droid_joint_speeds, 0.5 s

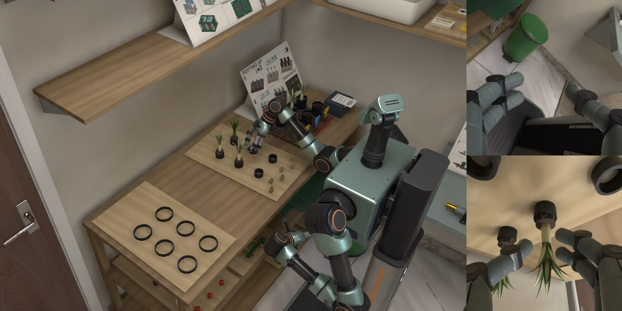R joints 39 1 87 30 -105 -135, 639 -140 114, 29 46 -84, -84 54 0, 24, tips 0 -21 145, 12 20 146, -12 20 147. L joints -35 6 138 64 -97 55, 207 52 14, -8 -84 -53, -73 -31 60, 44, tips 0 31 145, 12 -30 147, -12 -30 147. Torso joints 609. Base. Camera -242 1081 1409, 46 -58 -67, -78 -62 0

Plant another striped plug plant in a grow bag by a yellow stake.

[0.01, -0.11, -0.16, -0.13, 0.13, -0.06, 0.85, 0.000, 0.003, -0.001, 0.000, -0.004, -0.001, 0.000, -0.006, -0.001, 0.00, 0.00, 0.00, 0.00, 0.00, 0.00, 0.65, 0.000, 0.000, 0.000, 0.000, 0.000, 0.000, 0.000, 0.000, 0.000, 0.000, 0.000, 0.000, 0.000]
